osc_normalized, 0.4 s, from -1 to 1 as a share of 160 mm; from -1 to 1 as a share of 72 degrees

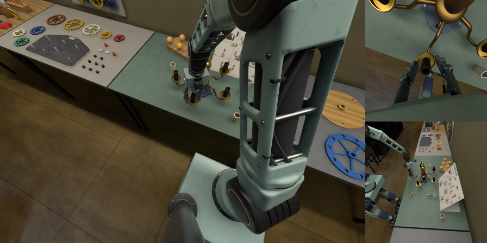R 377 283 107, 0 0 -100, 62 -78 0, 56. Base. Camera -23 161 683, 40 18 -90, 42 -91 0

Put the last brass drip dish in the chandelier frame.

[0.002, -0.002, -0.017, 0.000, 0.000, 0.000, 0.26, 0.000, 0.000, 0.000]
